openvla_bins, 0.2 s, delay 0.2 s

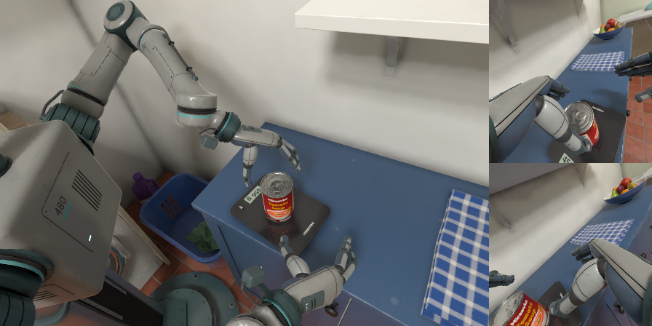R 134 150 486, 15 -42 89, 98 -1 -17, 93, tips 15 -10 122, 22 104 119, 3 105 123, -13 105 120, -28 102 98. L 65 28 578, 30 85 44, -95 32 3, 93, tips 15 10 122, 21 -103 119, 4 -106 123, -12 -105 120, -28 -101 99. Camera 600, -15 -68 -72

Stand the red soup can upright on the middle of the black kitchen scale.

128 128 128 128 128 128 255 128 128 128 128 128 128 128 128 128 128 128 128 128 128 128 113 100 142 128 128 128 255 128 128 128 128 128 128 128 128 128 128 128 128 128 128 128
